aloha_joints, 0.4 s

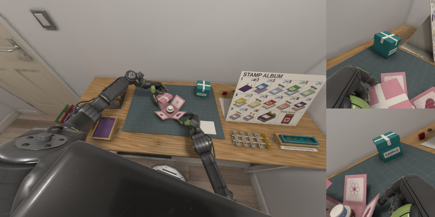R joints -3 10 -36 112 -16 -45 92, 440 19 53, 37 74 -56, 89 -46 -1, 27, tips 15 18 124, 15 75 125, 6 44 74, -10 40 66, -21 39 60. L joints 37 38 -34 70 102 -65 -10, 522 177 88, -35 -66 -66, -89 45 1, 57, tips 15 2 125, 15 -95 126, 7 -44 65, -10 -42 57, -22 -42 52. Torso joints 456. Base. Head 19 55. Camera 91 25 614, 54 19 -82, 33 -95 0
[0.653, 0.667, -0.594, 1.226, 1.781, -1.142, -0.179, 0.59, 0.015, 0.002, 0.125, 0.015, -0.095, 0.126, 0.007, -0.044, 0.065, -0.010, -0.042, 0.057, -0.022, -0.042, 0.052, -0.051, 0.169, -0.623, 1.963, -0.274, -0.778, 1.612, 0.28, 0.015, 0.018, 0.124, 0.015, 0.075, 0.125, 0.006, 0.044, 0.074, -0.010, 0.040, 0.066, -0.021, 0.039, 0.060, 0.456, 0.000, 0.000, 0.000, 0.333, 0.960]

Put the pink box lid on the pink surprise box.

[0.628, 0.661, -0.602, 1.261, 1.765, -1.109, -0.160, 0.44, 0.015, -0.005, 0.126, 0.015, -0.088, 0.127, 0.007, -0.044, 0.064, -0.010, -0.042, 0.057, -0.021, -0.042, 0.052, -0.015, 0.169, -0.663, 1.947, -0.310, -0.805, 1.668, 0.28, 0.015, 0.018, 0.124, 0.015, 0.076, 0.125, 0.006, 0.044, 0.074, -0.010, 0.040, 0.066, -0.021, 0.039, 0.060, 0.457, 0.000, 0.000, 0.000, 0.332, 0.960]
